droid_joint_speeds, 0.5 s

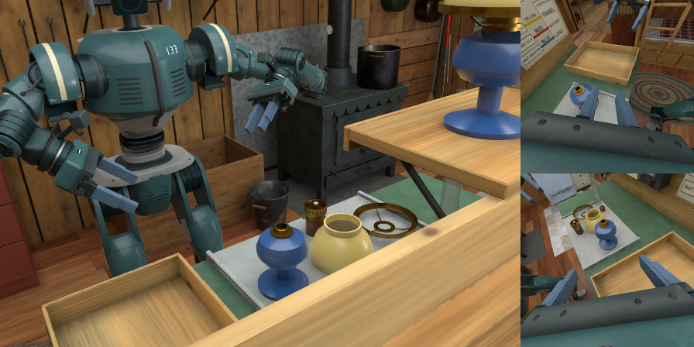R joints 39 60 -25 112 -78 70 -34, 462 -199 287, 28 73 -62, 94 -35 1, 110. L joints 35 64 -24 135 -89 57 -28, 389 126 315, 37 -76 -54, -93 -24 -30, 30. Torso joints 439. Base. Camera 1185 -395 642, -76 50 -42, 57 82 -4

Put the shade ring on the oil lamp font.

[0.48, -0.66, -0.41, -0.61, -0.39, 0.10, 0.01, 0.00, -0.71, 0.44, 0.16, -0.27, 0.08, -0.54, -0.29, 0.72, 0.000, 0.000, 0.000, 0.000]
